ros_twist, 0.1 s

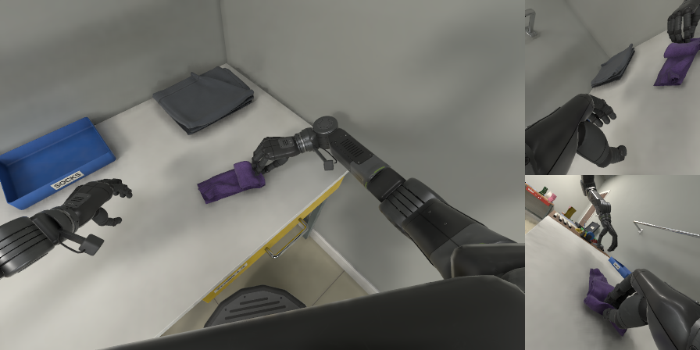R 475 -75 827, -3 57 -82, -5 82 57, 2, tips 14 35 126, 22 53 126, 5 52 127, -13 48 122, -27 49 109. L 386 284 887, 24 -9 -97, -91 32 -26, 48, tips 15 -15 125, 21 -79 125, 4 -78 125, -13 -79 121, -27 -81 109. Base. Head -10 56. Camera 65 -11 1432, 54 -10 -83, -17 -99 0

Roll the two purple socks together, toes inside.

right_twist: {linear: {x: -0.005, y: 0.026, z: 0.042}, angular: {x: -0.60, y: -0.06, z: 0.12}}
right_gripper: {position: 0.000}
right_thumb: {thumb_x: 0.000, thumb_y: 0.000, thumb_z: 0.000}
right_index: {index_x: 0.000, index_y: 0.000, index_z: 0.000}
right_middle: {middle_x: 0.000, middle_y: 0.000, middle_z: 0.000}
right_ring: {ring_x: 0.000, ring_y: 0.000, ring_z: 0.000}
right_little: {little_x: 0.000, little_y: 0.000, little_z: 0.000}
left_twist: {linear: {x: 0.000, y: 0.000, z: 0.000}, angular: {x: 0.00, y: 0.00, z: 0.00}}
left_gripper: {position: 0.048}
left_thumb: {thumb_x: 0.000, thumb_y: 0.000, thumb_z: 0.000}
left_index: {index_x: 0.000, index_y: 0.000, index_z: 0.000}
left_middle: {middle_x: 0.000, middle_y: 0.000, middle_z: 0.000}
left_ring: {ring_x: 0.000, ring_y: 0.000, ring_z: 0.000}
left_little: {little_x: 0.000, little_y: 0.000, little_z: 0.000}
cmd_vel: {linear: {x: 0.000, y: 0.000}, angular: {z: 0.00}}
head: {pan: 0.00, tilt: 0.00}
